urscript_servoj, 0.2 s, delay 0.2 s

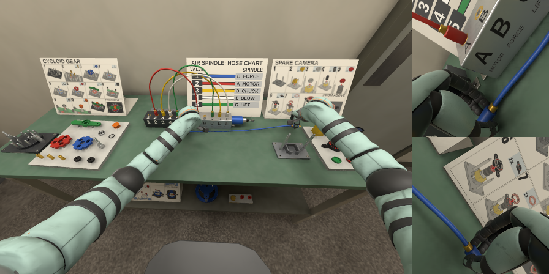R joints 56 50 -34 64 56 -71 39, 673 -414 43, 3 -26 -96, 100 -6 5, 10, tips 13 26 104, 17 49 105, 3 49 105. L joints 56 13 -28 72 30 -104 69, 637 130 14, 1 27 -96, -99 -13 -4, 19, tips 13 -22 104, 17 -54 106, 3 -53 105. Torso joints 241. Base. Camera 145 3 515, 67 4 -74, 5 -100 -1
servoj([0.9700, 0.8798, -0.5865, 1.1249, 0.9762, -1.2430, 0.6799]) # right
rq_move(222) # right
set_thumb([0.013, 0.026, 0.104]) # right
set_index([0.017, 0.049, 0.105]) # right
set_middle([0.003, 0.049, 0.105]) # right
servoj([0.9691, 0.2235, -0.4812, 1.2498, 0.5226, -1.8107, 1.2116]) # left
rq_move(195) # left
set_thumb([0.013, -0.022, 0.104]) # left
set_index([0.017, -0.054, 0.106]) # left
set_middle([0.003, -0.053, 0.105]) # left
set_torso([0.241])
set_base([0.000, 0.000, 0.0000])

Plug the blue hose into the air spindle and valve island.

rq_move(255) # right
set_thumb([0.015, 0.044, 0.098]) # right
set_index([0.018, 0.038, 0.101]) # right
set_middle([0.004, 0.041, 0.101]) # right
servoj([0.9701, 0.2211, -0.4827, 1.2451, 0.5196, -1.8134, 1.2147]) # left
rq_move(255) # left
set_thumb([0.014, -0.024, 0.105]) # left
set_index([0.017, -0.043, 0.105]) # left
set_middle([0.003, -0.049, 0.106]) # left
set_base([0.000, 0.000, -0.0004])
